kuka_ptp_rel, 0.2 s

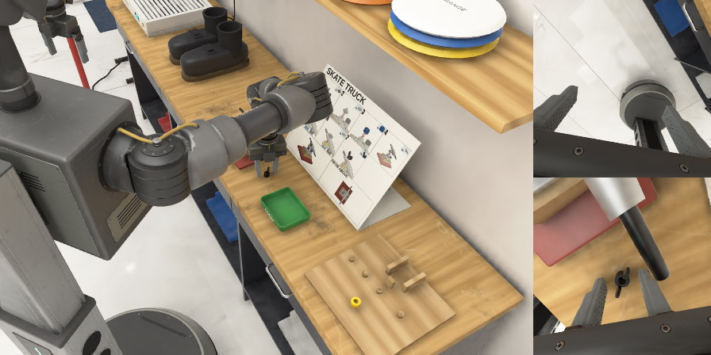R joints 86 27 -118 84 -60 0 -69, 547 -250 20, -1 0 -100, 60 -80 0, 42. L joints 122 47 -116 102 -84 21 141, 510 376 305, 0 0 -100, 0 -100 0, 110. Torso joints 755. Base. Camera -386 -660 1024, 64 28 -71, 40 -92 -1

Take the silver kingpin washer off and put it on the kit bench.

R: PTP_REL {A1 2.02, A2 0.97, A3 1.66, A4 2.56, A5 -2.29, A6 0.17, A7 4.73}
